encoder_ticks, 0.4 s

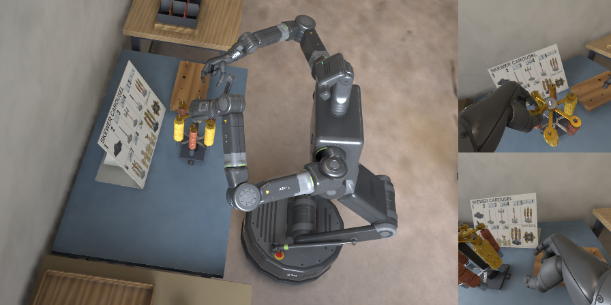R joints 91 74 -76 117 78 -43 74, 528 -216 190, 12 68 -72, 99 -17 0, 31, tips 14 15 124, 15 78 126, 7 44 74, -10 40 66, -22 39 59. L joints 97 29 -54 102 67 -93 71, 538 47 294, -2 -37 -93, -100 2 1, 5, tips 16 -33 124, 16 -61 126, 7 -44 63, -10 -43 57, -22 -42 52. Torso joints 184. Base. Camera 463 1163 1626, -3 -58 -81, -99 -11 11
3087,2887,1186,3382,2937,1558,2884,31,14,15,124,15,78,126,7,44,74,-10,40,66,-22,39,59,3156,2382,1436,3213,2816,990,2854,5,16,-33,124,16,-61,126,7,-44,63,-10,-43,57,-22,-42,52,184,0,0,2048

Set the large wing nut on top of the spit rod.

3088,2887,1186,3384,2937,1557,2886,31,15,15,124,15,78,126,7,44,74,-10,40,65,-21,39,58,3173,2299,1410,3136,2772,1003,2871,0,17,-50,118,19,-43,119,7,-45,62,-10,-43,56,-22,-42,51,184,0,0,2048
